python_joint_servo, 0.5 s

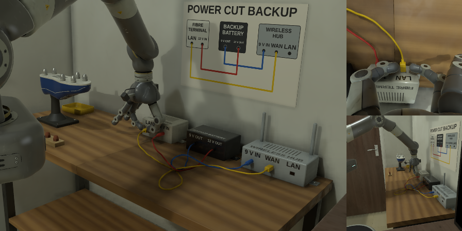R joints -35 58 5 71 -23 57 -80, 604 426 31, 5 1 -100, -32 95 -1, 23, tips 0 -24 158, 30 123 159, 0 22 160, -30 125 157. Torso joints 730. Base. Camera 32 -680 437, 51 82 -27, 86 -52 3
arm.servo_j([-0.618, 1.018, 0.094, 1.242, -0.399, 0.987, -1.400])
arm.gripper.move(0.023)
arm.move_thumb(0.000, -0.024, 0.158)
arm.move_index(0.030, 0.123, 0.159)
arm.move_middle(0.000, 0.022, 0.160)
arm.move_ring(-0.030, 0.125, 0.157)
torso.move(0.730)
base.move(0.000, 0.000, 0.000)

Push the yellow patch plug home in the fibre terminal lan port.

arm.servo_j([-0.618, 1.017, 0.094, 1.243, -0.399, 0.983, -1.399])
arm.gripper.move(0.012)
arm.move_thumb(0.000, -0.018, 0.158)
arm.move_index(0.030, 0.125, 0.157)
arm.move_middle(0.000, 0.017, 0.160)
arm.move_ring(-0.030, 0.124, 0.157)
